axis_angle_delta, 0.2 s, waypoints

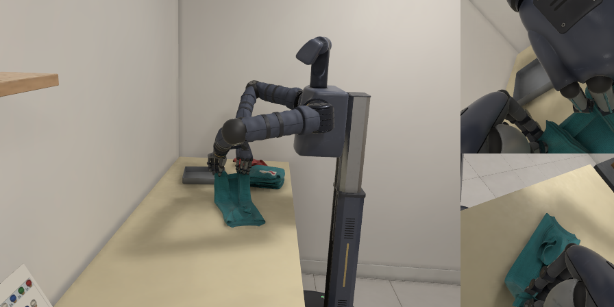R 337 -111 140, 5 -17 -98, -26 95 -18, 0, tips 14 33 125, 22 48 125, 2 49 127, -13 47 122, -28 49 109. L 458 -77 140, 5 -17 -98, -25 95 -18, 0, tips 13 -40 125, 16 -55 126, 4 -55 126, -13 -47 122, -27 -49 109. Base. Camera 310 1872 726, 5 -97 -24, -100 -6 3

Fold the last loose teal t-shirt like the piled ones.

right position: -1.0 2.9 1.4; rotation: -0.94 -0.22 -0.26 2.1; gripper: 0.0; thumb: 0.5 3.3 -1.4; index: -0.3 -1.6 -0.8; middle: 0.3 -1.0 -0.6; ring: 0.0 0.1 0.0; little: 0.0 0.1 0.0
left position: -1.0 2.8 1.4; rotation: -0.98 -0.21 0.00 1.5; gripper: 0.0; thumb: 0.5 -3.2 -1.5; index: 0.3 1.8 -0.8; middle: 0.0 1.0 -0.5; ring: 0.0 0.0 0.0; little: 0.0 0.0 0.0
base: 0.0 0.0 0.0
